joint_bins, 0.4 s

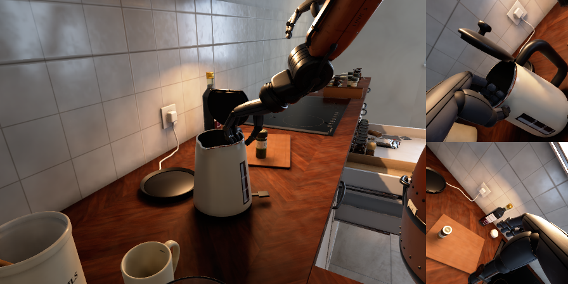R joints -20 11 -9 100 -35 39 26, 514 -168 419, 0 0 -100, 100 0 0, 81, tips 13 -10 103, 18 89 104, 3 90 105, -11 90 102. L joints -7 33 -12 117 28 -20 -37, 552 192 196, 17 2 -99, -98 -5 -17, 14, tips 13 -29 102, 18 -54 104, 4 -56 104, -11 -58 102. Torso joints 286. Camera 306 717 422, 49 -79 -37, -86 -52 -5

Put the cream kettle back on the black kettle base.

128 128 128 128 128 128 128 255 128 128 128 128 128 128 128 128 128 128 128 128 147 148 142 127 107 109 143 76 127 141 132 128 121 130 128 124 129 128 128 128 128
